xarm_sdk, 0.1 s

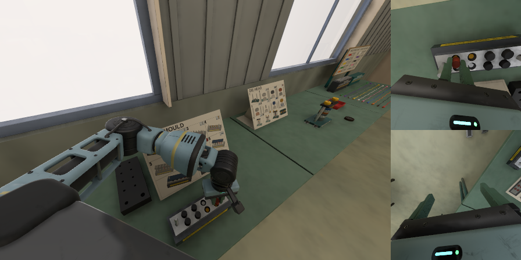R 344 -392 402, 0 0 -100, 0 100 0, 110. L 378 30 84, -1 0 -100, -50 87 0, 18. Base. Head 20 38. Camera 138 30 599, 74 27 -61, 34 -94 0
right.set_servo_cartesian([343.9, -391.8, 401.8, -180.0, 0.2, 180.0])
right.set_gripper_position(850)
left.set_servo_cartesian([378.1, 30.3, 84.4, 179.8, -0.3, -150.0])
left.set_gripper_position(139)
base.move(0.0, 0.0, 0.0)
head.move(20.1, 37.9)

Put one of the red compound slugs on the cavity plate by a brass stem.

right.set_servo_cartesian([344.2, -391.8, 402.0, -180.0, 0.2, 180.0])
left.set_servo_cartesian([378.8, 29.9, 78.4, 179.8, -0.3, -150.0])
left.set_gripper_position(3)
base.move(-0.1, -0.1, 0.0)
